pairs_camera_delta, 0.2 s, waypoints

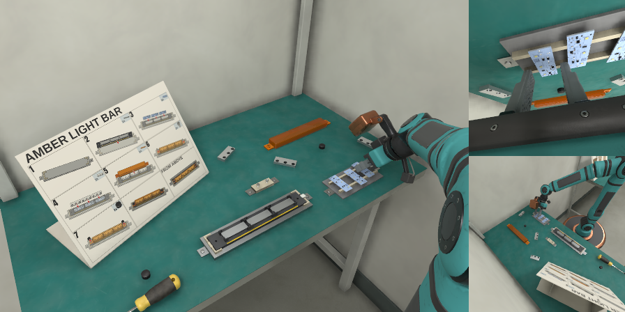R 387 27 1075, -30 35 89, -84 35 -42, 38. Camera 732, -1 -78 -63

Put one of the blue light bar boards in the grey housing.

position x=-1 y=+6 z=+6 rotation rx=+0.2 ry=-0.3 rz=+0.4 grip=-38
